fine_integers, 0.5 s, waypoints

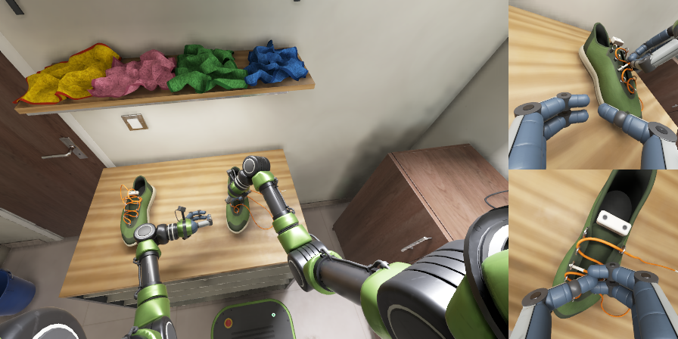R 561 -9 983, 21 6 -98, 46 -88 5, 0, tips 0 -3 127, 12 2 129, -12 1 129. L 508 123 963, 58 -65 -50, -50 -76 41, 10, tips 0 15 130, 12 -13 130, -12 -13 131. Base. Camera 106 -10 1785, 59 -9 -80, -15 -99 0
56066,-908,98291,-30265,-7526,-3435,0,0,-311,12699,1151,193,12949,-1151,120,12936,50832,12350,96257,22512,-3925,10361,1045,0,1459,12976,1151,-1304,13047,-1151,-1290,13102,0,0,0

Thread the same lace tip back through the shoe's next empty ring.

55706,-100,97804,-31447,-6382,-3241,0,0,496,12155,1152,-575,12472,-1152,-534,12487,50851,12370,96245,22512,-3923,10358,1068,0,1483,12969,1151,-1315,13041,-1152,-1301,13096,-18,0,0
